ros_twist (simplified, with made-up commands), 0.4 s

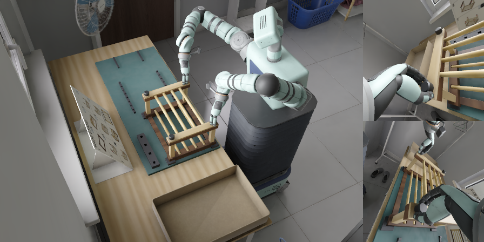R 428 -216 199, -1 0 -100, 48 88 0, 21, tips 12 23 105, 18 57 105, 4 57 105. L 428 93 199, 0 1 -100, -69 -72 -1, 21, tips 13 -22 104, 18 -57 106, 4 -54 105. Base. Camera 1049 1003 1489, -28 -58 -76, -90 43 1

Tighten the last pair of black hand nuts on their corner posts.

right_twist: {linear: {x: 0.001, y: -0.001, z: 0.001}, angular: {x: 0.00, y: 0.00, z: 1.32}}
right_gripper: {position: 0.026}
right_thumb: {thumb_x: -0.003, thumb_y: -0.023, thumb_z: 0.004}
right_index: {index_x: 0.001, index_y: 0.019, index_z: 0.003}
right_middle: {middle_x: 0.000, middle_y: 0.014, middle_z: 0.003}
left_twist: {linear: {x: 0.000, y: 0.000, z: 0.004}, angular: {x: 0.00, y: -0.02, z: 1.33}}
left_gripper: {position: 0.026}
left_thumb: {thumb_x: 0.000, thumb_y: 0.024, thumb_z: 0.003}
left_index: {index_x: 0.001, index_y: -0.018, index_z: 0.003}
left_middle: {middle_x: 0.000, middle_y: -0.014, middle_z: 0.003}
cmd_vel: {linear: {x: 0.000, y: 0.000}, angular: {z: 0.000}}
